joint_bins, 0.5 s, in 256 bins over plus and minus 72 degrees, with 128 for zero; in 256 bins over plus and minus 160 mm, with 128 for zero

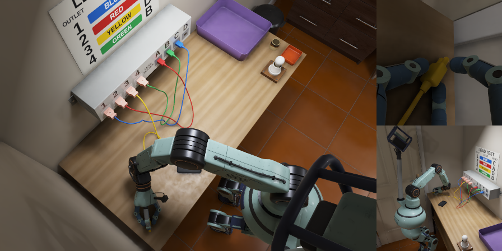R joints -7 52 94 -123 -68 85, 391 254 801, -39 75 -54, 64 64 43, 29, tips 0 -22 146, 20 11 147, -20 11 146. Torso joints 242. Base. Camera 267 280 1978, 9 -38 -92, -94 -33 4

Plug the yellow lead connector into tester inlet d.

128 128 128 128 128 128 15 128 136 128 121 124 128 136 124 128 128 128 128 128
